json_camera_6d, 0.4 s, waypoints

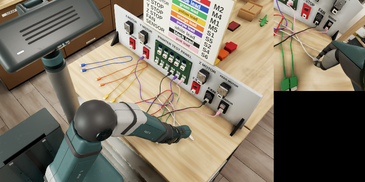R 181 208 1084, -5 50 86, 93 -28 22, 0, tips 16 36 123, 16 59 124, 7 45 63. Base. Camera 1009, -1 -62 -78
{"arm": {"position": [0.181, 0.208, 1.084], "rotation": [-0.355, -0.817, 0.454, 0.934, -0.284, 0.218], "gripper": 0.000, "thumb": [0.016, 0.036, 0.123], "index": [0.016, 0.059, 0.124], "middle": [0.007, 0.045, 0.063]}, "base": [0.000, 0.000, 0.000]}

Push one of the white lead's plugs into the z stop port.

{"arm": {"position": [0.181, 0.219, 1.097], "rotation": [-0.356, -0.817, 0.454, 0.933, -0.284, 0.221], "gripper": 0.000, "thumb": [0.016, 0.043, 0.121], "index": [0.017, 0.052, 0.122], "middle": [0.007, 0.045, 0.063]}, "base": [0.000, 0.000, 0.000]}
